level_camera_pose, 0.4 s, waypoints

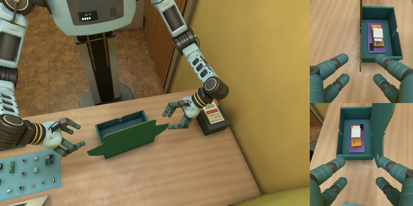R -204 684 247, 53 81 25, 39 2 -92, 47, tips 19 -32 130, 19 32 131, -19 32 131, -19 -32 131. L 142 713 344, -59 77 -23, -38 -2 92, 39, tips 19 28 131, 19 -28 131, -19 -27 131, -19 28 132. Base. Camera 915, 9 86 51, 99 -11 0
R449671312553581525539502408047t500500500i500500500m500500500r500500500 L536678336441577477462498592039t500500500i500500500m500500500r500500500 B500500500

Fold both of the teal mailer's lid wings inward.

R456678303559577527539502408048m500499500 L536678336440577477462498592040i500499500
